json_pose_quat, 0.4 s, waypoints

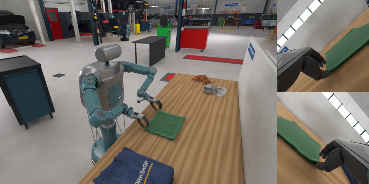R 497 -132 839, 51 -1 -86, 86 -2 51, 23, tips 15 28 125, 21 66 125, 4 66 125. L 504 133 839, 51 -2 -86, -86 2 -51, 23, tips 15 -28 124, 21 -65 125, 4 -65 125. Base. Camera 906 -1002 1623, -42 79 -45, 89 46 -3
{"right": {"position": [0.497, -0.132, 0.839], "rotation": [0.189, 0.691, 0.672, 0.185], "gripper": 0.023, "thumb": [0.015, 0.028, 0.125], "index": [0.021, 0.066, 0.125], "middle": [0.004, 0.066, 0.125]}, "left": {"position": [0.504, 0.133, 0.839], "rotation": [0.181, -0.672, 0.692, -0.190], "gripper": 0.023, "thumb": [0.015, -0.028, 0.124], "index": [0.021, -0.065, 0.125], "middle": [0.004, -0.065, 0.125]}, "base": [0.000, 0.000, 0.000]}

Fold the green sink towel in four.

{"right": {"position": [0.482, -0.134, 0.902], "rotation": [0.062, 0.714, 0.695, 0.061], "index": [0.021, 0.066, 0.126]}, "left": {"position": [0.490, 0.135, 0.902], "rotation": [0.061, -0.694, 0.714, -0.064], "gripper": 0.022, "index": [0.021, -0.066, 0.125]}}
